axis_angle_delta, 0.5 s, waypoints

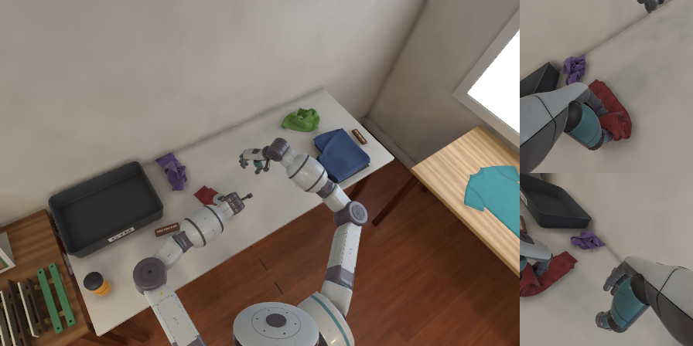R 870 -381 168, 0 0 -100, 91 43 0, 50, tips 21 23 153, 29 94 155, 6 93 154. L 788 -181 31, -13 -2 -99, -98 -16 13, 6, tips 20 -44 153, 30 -71 154, 6 -72 154. Base. Camera 142 183 1546, 41 -36 -84, -55 -83 8

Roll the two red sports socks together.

right position: 0.0 0.0 0.1; gripper: 5.0; thumb: 0.0 0.0 0.0; index: 0.0 -0.1 0.0; middle: 0.0 0.0 0.0
left position: 0.7 0.2 0.1; rotation: -0.04 0.29 0.96 12.0; gripper: 0.0; thumb: 0.3 -1.3 -0.4; index: -0.1 0.9 -0.3; middle: 0.1 0.6 -0.3
base: 0.0 0.0 0.0
